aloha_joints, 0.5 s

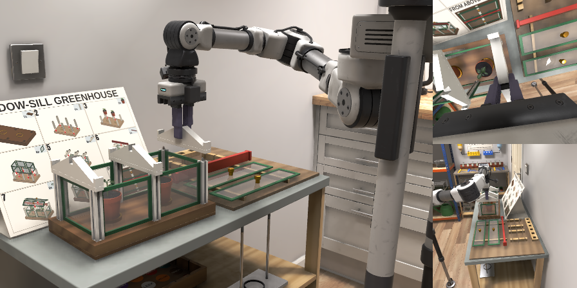R joints 35 103 -78 118 107 -94 87, 609 180 189, 0 0 -100, -4 -100 0, 18. Torso joints 604. Base. Camera -202 957 446, 65 -72 -25, -74 -67 1
[0.617, 1.803, -1.355, 2.065, 1.875, -1.649, 1.524, 0.16, 0.604, 0.000, 0.000, 0.000]

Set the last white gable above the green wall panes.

[0.613, 1.794, -1.371, 2.063, 1.869, -1.636, 1.522, 0.00, 0.604, 0.000, 0.000, 0.000]
